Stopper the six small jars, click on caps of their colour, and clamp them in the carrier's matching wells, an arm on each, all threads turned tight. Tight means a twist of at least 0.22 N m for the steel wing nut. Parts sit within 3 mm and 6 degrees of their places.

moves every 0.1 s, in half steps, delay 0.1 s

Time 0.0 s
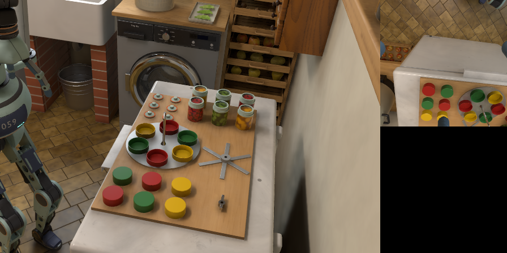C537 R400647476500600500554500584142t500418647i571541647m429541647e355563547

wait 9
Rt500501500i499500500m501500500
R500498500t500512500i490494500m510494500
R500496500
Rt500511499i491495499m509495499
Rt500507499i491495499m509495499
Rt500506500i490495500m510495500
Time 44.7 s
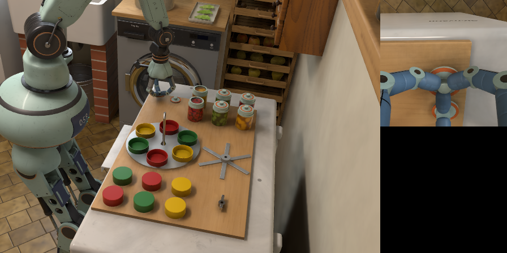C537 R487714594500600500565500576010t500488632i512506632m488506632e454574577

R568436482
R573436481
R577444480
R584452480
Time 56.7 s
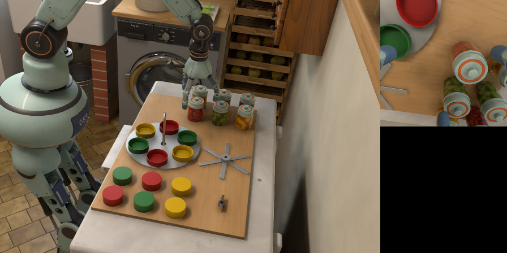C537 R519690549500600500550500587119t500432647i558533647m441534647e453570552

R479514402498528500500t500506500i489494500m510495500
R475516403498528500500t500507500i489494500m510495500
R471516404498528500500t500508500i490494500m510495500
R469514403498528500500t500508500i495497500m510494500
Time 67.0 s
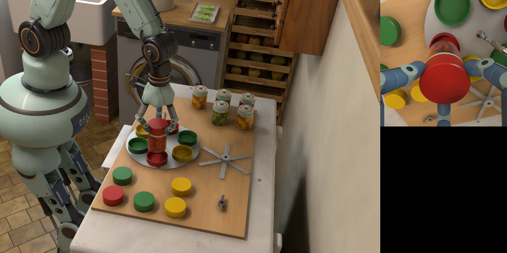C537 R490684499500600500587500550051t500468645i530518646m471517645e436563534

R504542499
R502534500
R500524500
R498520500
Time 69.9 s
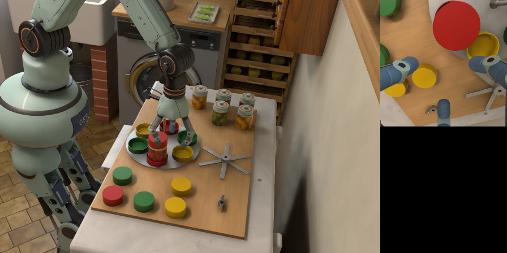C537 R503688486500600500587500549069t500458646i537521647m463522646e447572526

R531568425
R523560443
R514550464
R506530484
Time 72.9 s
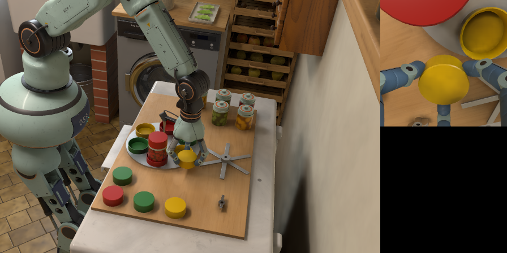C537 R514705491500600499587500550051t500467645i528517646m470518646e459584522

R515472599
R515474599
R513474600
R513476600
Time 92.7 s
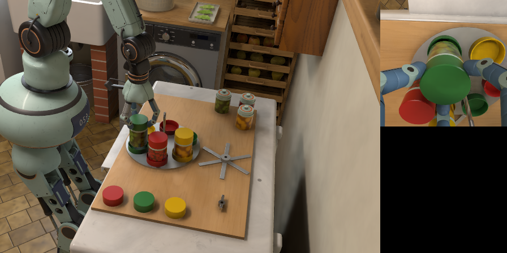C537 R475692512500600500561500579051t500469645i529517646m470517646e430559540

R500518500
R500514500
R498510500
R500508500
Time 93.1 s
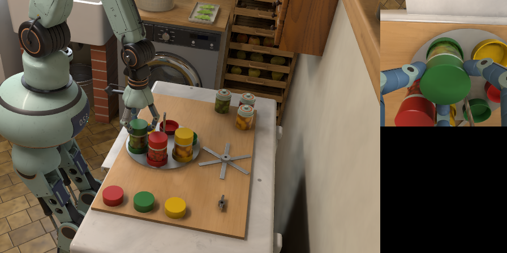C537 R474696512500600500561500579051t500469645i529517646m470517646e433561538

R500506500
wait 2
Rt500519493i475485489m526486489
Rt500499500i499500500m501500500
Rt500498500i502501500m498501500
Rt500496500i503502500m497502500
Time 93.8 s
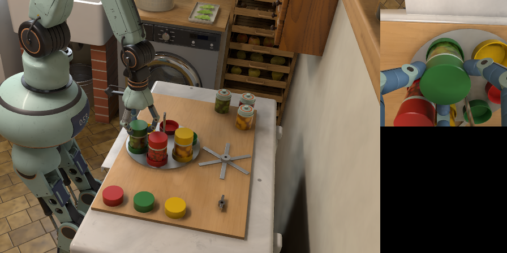C537 R474697512500600500561500579052t500468645i530517646m469517646e434561538

Rt500493500i505503500m495503500
Rt500491501i506503500m494504500
Rt500494501i504502500m497502500
R500496500
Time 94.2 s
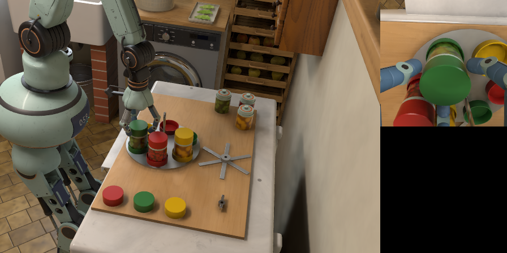C537 R474697512500600500561500579065t500461646i535520646m464520646e434561538

R500480500
R498460499
R491446490500496500500
R488442474500490500500
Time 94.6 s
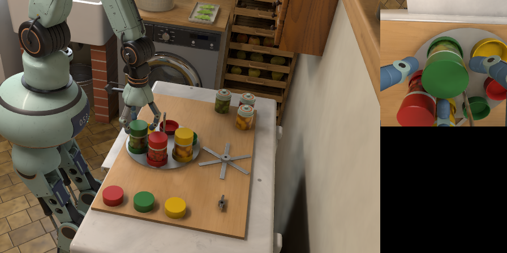C537 R474693512500600500562500579069t500458646i537521646m463521646e431559539

R493462444500486500500
R501486416500484502500
R511508399500482502500
R519524397500482500500
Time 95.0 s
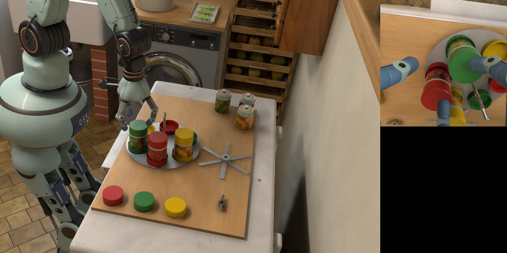C537 R473684501500600500554500584069t500458646i537521646m463521646e426558538

R522536400498480500500
R524542402498480500500
R526542403498482500500
R526544401498482499500
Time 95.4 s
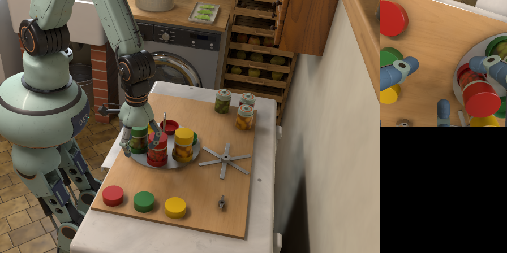C537 R477691479499600501541499591069t500458646i537521646m463521646e436567523

R526544401498480499500
R523542408498482499500
R518540428498488499500
R512536454498494499500
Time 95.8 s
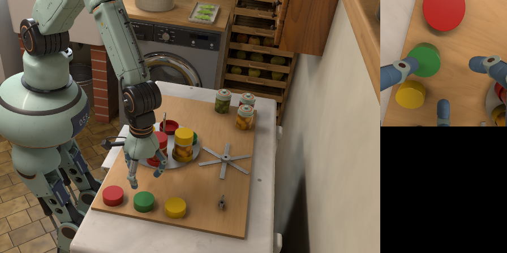C537 R483701456500600501526499596069t500458646i537521646m463521646e443582506

R505522478
R503506495498498500500
hold
hold
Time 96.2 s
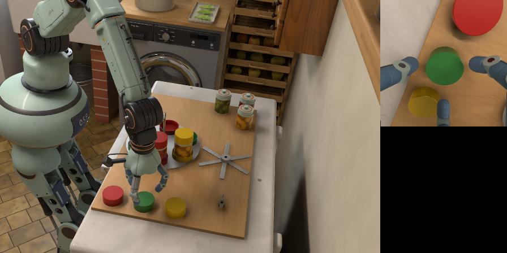C537 R484705451500600500524500597069t500458646i537521646m463521646e445585503

R502518500
R504534501
R502540501
R500536500t500505500i496498500m504498500
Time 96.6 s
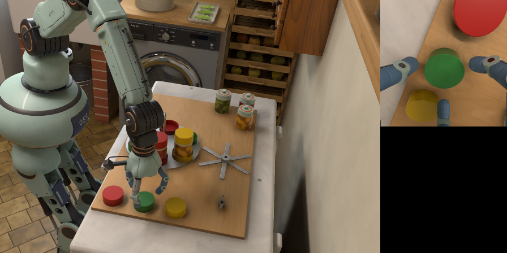C537 R485709452499600500524500597069t500458646i537521646m463521646e446588502

R500528500
R500520500
R500512500t500504500i496498500m504498500
Rt500504500i496498500
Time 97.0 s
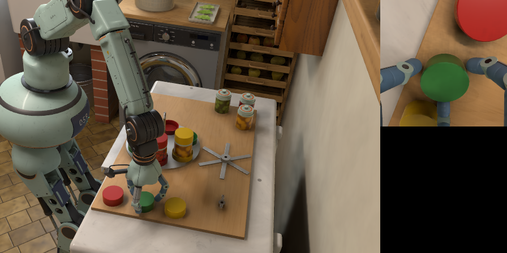C537 R485715452499600500524500597061t500462646i534519646m466519646e448591500

Rt500504500i496498500m504498500
Rt500501500i501500500m500500501
Rt500513496i483490494m517490494
Rt500527488i466480482m534480482
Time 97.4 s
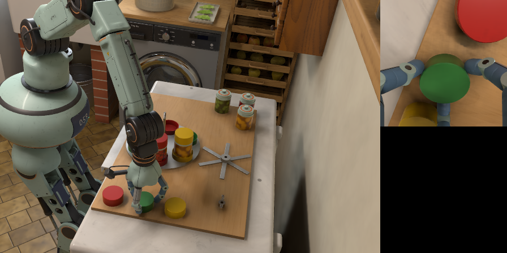C537 R485715452500600500524500597057t500465647i532518646m468519647e448591500

Rt500537480i456475469m544475469
Rt500536481i457476471m543475470
R500496502t500535482
R504484507
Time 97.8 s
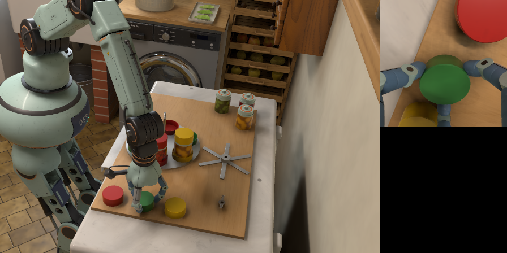C537 R485715452500600500524500597051t500468645i529517645m470518646e448591500

R510468516
R526452539
R539444561
R546442573
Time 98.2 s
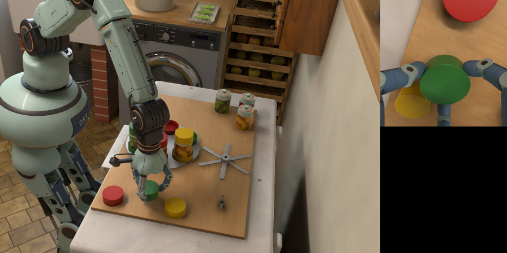C537 R489707458500600500524500597051t500468645i529517645m470518646e447586505

R551440576
R551442578
R550446579502500500500
R550450583
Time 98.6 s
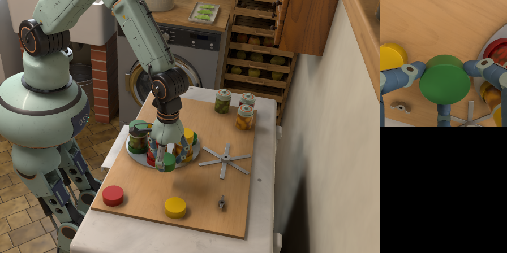C537 R500694475500600499524501597051t500468645i529517645m470518646e448578517

R549454585
R550460589
R548470591
R549480595
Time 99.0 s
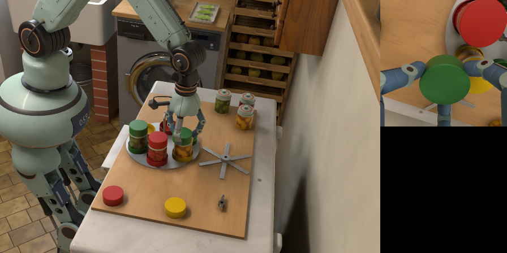C537 R510685494500600499524501597051t500468645i529517645m470518646e449573528

R548488598
R545498596
R543504597
R542508599
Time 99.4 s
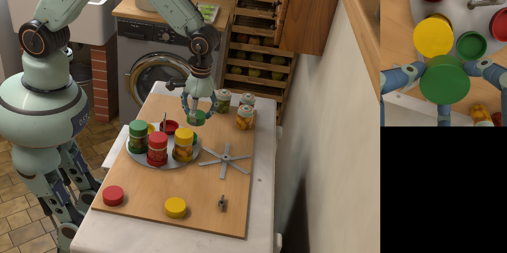C537 R521683515500600499524501597051t500468645i529517645m470518646e452572538

R542508601
R542506599
R542504601
R542504601
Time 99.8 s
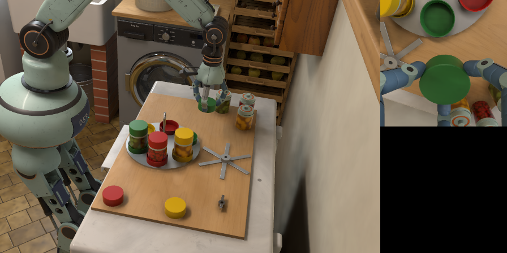C537 R530685537500600499524501597051t500468645i529517645m470518646e457574546

R540502599
R540498599
R542498599
R542498599
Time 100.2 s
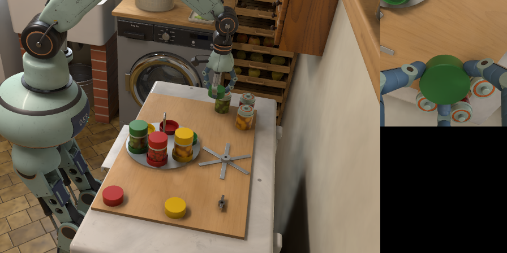C537 R539685559500600499524501597051t500468645i529517645m470518646e463579556

R540498597
R531502577
R521506555
R511504528
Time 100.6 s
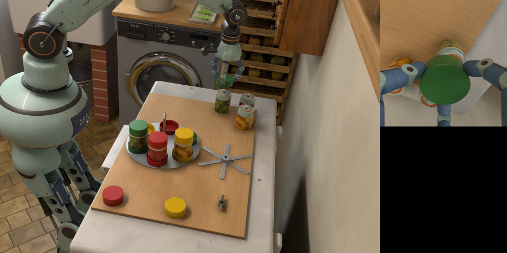C537 R547685578500600499524501597051t500468645i529517645m470518646e468585565

hold
R500498500502500500500
hold
hold
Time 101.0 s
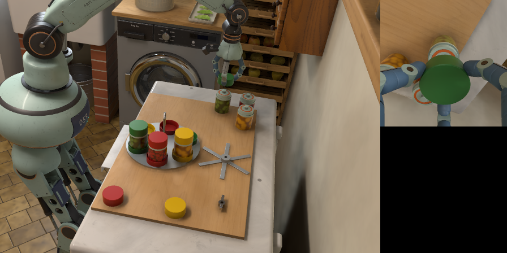C537 R547685580500600500524500597051t500468645i529517645m470518646e469587566

hold
R501526498
R501548498
R501548498
R502534500
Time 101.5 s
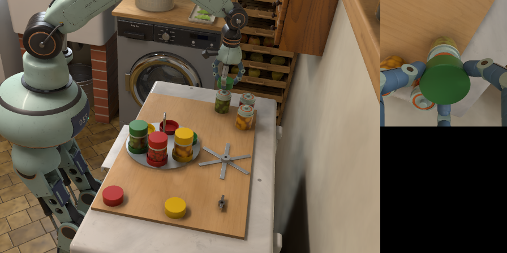C537 R548690580500600500524500597051t500468645i529517645m470518646e471589567

R500526500
R500522500
R500512500
hold
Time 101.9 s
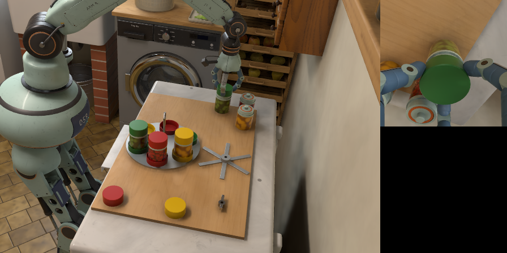C537 R548697580500600500524500597051t500468645i529517645m470518646e473592567

Rt500534483m542473470
hold
R500502500
R500508500
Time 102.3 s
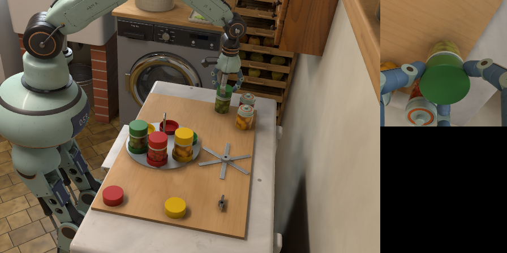C537 R548697580500600500524500597051t500468645i529518645m470517646e473592567

R500518500
R500524500
R500530498i460476473m543475470
R500526498
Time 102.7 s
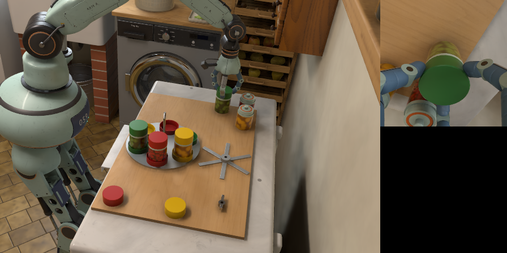C537 R548699580500600500524500597051t500468645i528518645m469517645e474593567

Rt500535482m543476471
hold
hold
R502504500
R499488494499502502500
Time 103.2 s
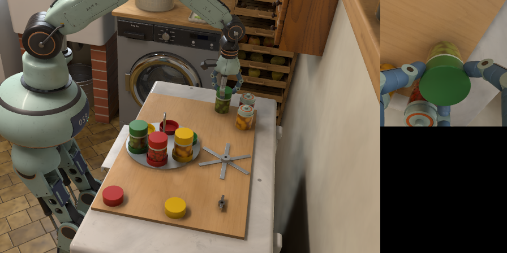C537 R548699580501600500524500597051t500469645i528518645m470518645e474593567

R486476475500508500500
R468466450500514500500
R451466425500520500500
R445470414500524500500
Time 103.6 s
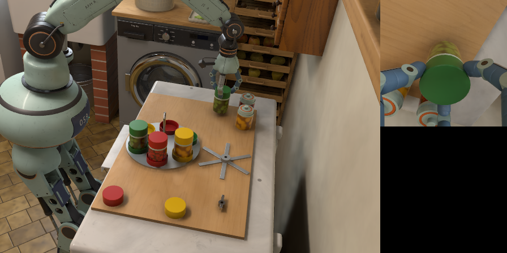C537 R544695574500600500530500595051t500468645i529518645m470518645e470588564

R441472407500526502500i458475472
R441474407500526502500
R441476407500526500500
R441476407498526500500
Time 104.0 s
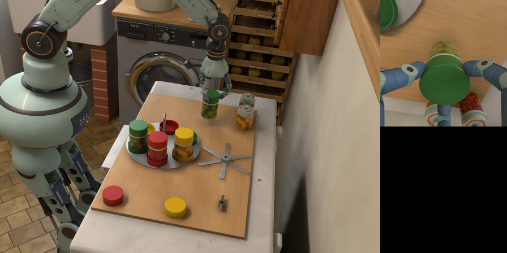C537 R532690554500600500548499588051t500468645i529518645m470518645e460577555

R441478409499524502500
R444480411500524502500
R453486425500518502500
R468494450499510502500
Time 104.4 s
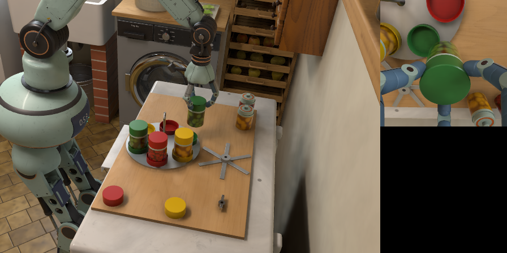C537 R519685534501600501564499577051t500468645i529517645m470518645e451569546

R484498477
R496498493
Rt500534483i458476471m542474472
hold
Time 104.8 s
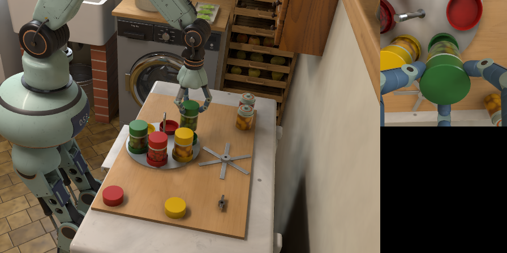C537 R515684527500600500567500574051t500468645i529517645m470518645e448568544

R500502500
R500522498
R499540496
R500538498
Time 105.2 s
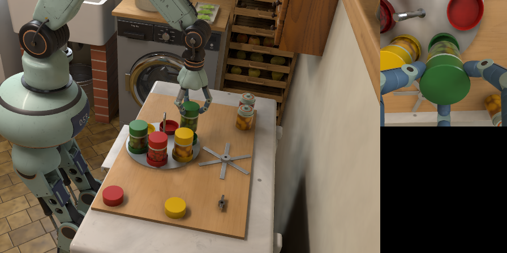C537 R515686527500600500567500574051t500468645i529518645m470518646e450569544

R500528500
R500520500
R500518500
R500514500
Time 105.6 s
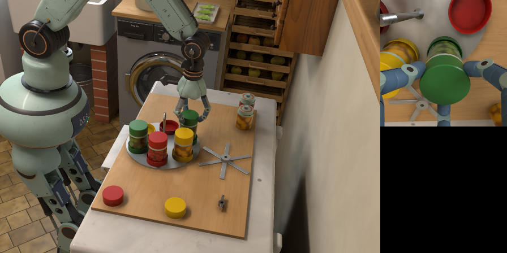C537 R515694527499600500567500574051t500468645i529518645m470518646e453572542

R500512500
R500508500
R500506500
hold
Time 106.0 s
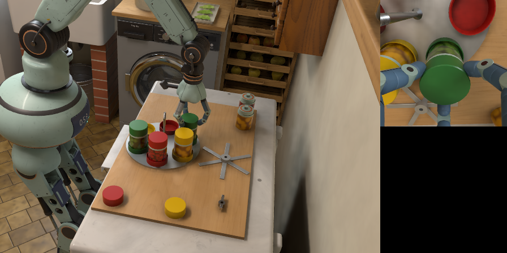C537 R515697527500600500567500574051t500468645i529518645m470518646e455573542

hold
hold
Rt500518494i476486490m524485490
Rt500499500i499500500m501500500
Rt500498500i501501500m498501500
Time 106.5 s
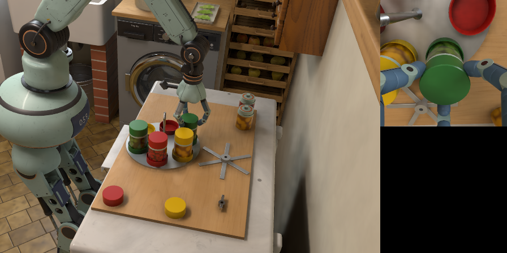C537 R515697527500600500567500574052t500468645i529518645m470518646e455573542

Rt500497500i503502500m497502500
Rt500494500i505503500m495503500
Rt500492501i506503501m495503501
Rm497502501
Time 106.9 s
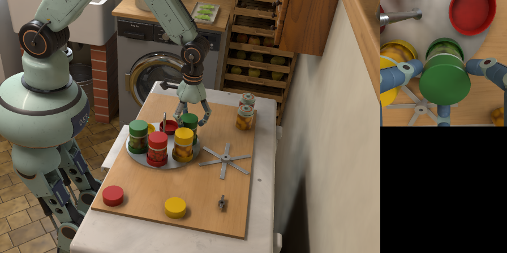C537 R515697527500600500567500574062t500462645i533520646m465520646e455573542

R500496500t500497501i502501501
R500480500i501500500
R498462499
R490446492
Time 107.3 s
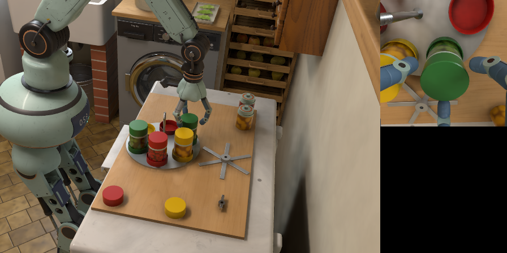C537 R515694527500600500567500574069t500458647i537522647m463522647e454573542

R481440480
R476450452
R478468425
R482490408
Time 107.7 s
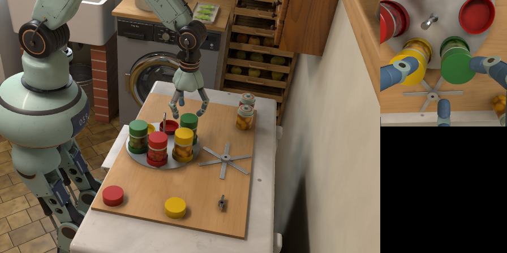C537 R511683519500600500567500574069t500458647i537522647m463522647e446567542

R487508400
R490520398
R495524400
R497528402498500499500
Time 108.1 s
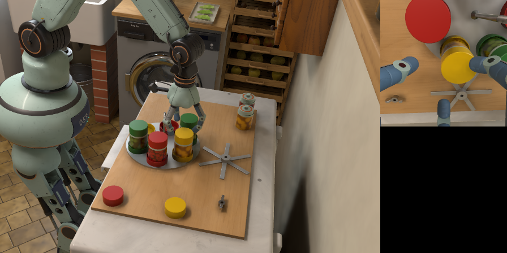C537 R508685497500600501567500574069t500458647i537522646m463522647e447570533

R497532402
R498534404
R500534405
R498534404
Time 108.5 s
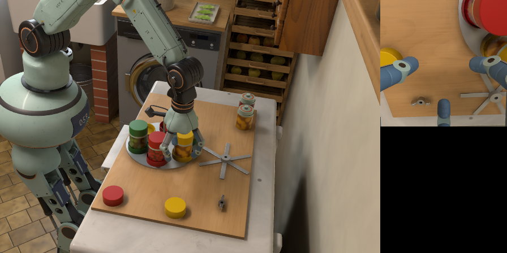C537 R508692476500600501567500574069t500458647i537522646m463522647e451578521

R498536404
R496536406
R497538410
R498536433
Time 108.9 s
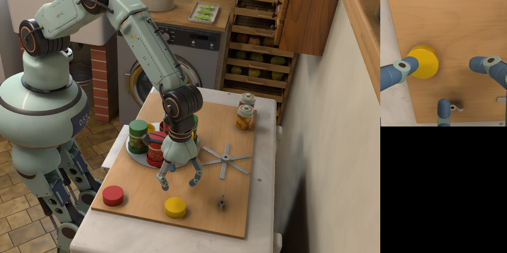C537 R507700455500600501567500574069t500458647i537522646m463522647e454589508

R500530459
R500516482
hold
R500500500
